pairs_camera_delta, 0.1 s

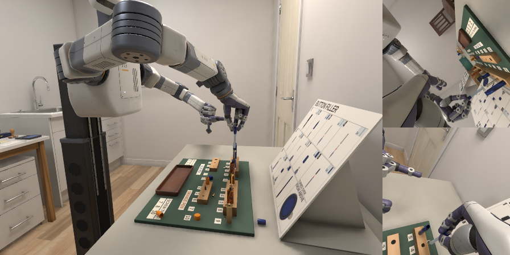R 159 0 816, 5 97 23, 85 -16 51, 2, tips 15 39 124, 23 53 125, 6 59 125, -10 43 56, -22 42 51. L 121 -32 944, 60 13 -79, 80 -13 58, 96, tips 15 12 123, 23 -106 124, 6 -106 125, -10 -40 66, -21 -39 60. Base. Camera 1121, -3 -98 -18

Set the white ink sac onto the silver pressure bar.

R: position x=+1 y=+1 z=+4 grip=-2 thumb thumb_x=-1 thumb_y=+8 thumb_z=-3 index index_x=+0 index_y=-2 index_z=-1 middle middle_x=+1 middle_y=-6 middle_z=-3 ring ring_x=+0 ring_y=+0 ring_z=+0 little little_x=+0 little_y=+0 little_z=+0 | L: position x=+0 y=+0 z=+0 thumb thumb_x=+0 thumb_y=+0 thumb_z=+0 index index_x=+0 index_y=+0 index_z=+0 middle middle_x=+0 middle_y=+0 middle_z=+0 ring ring_x=+0 ring_y=-1 ring_z=+0 little little_x=+0 little_y=+0 little_z=+0 | base forward=+0 left=+0 turn_left=+0.0
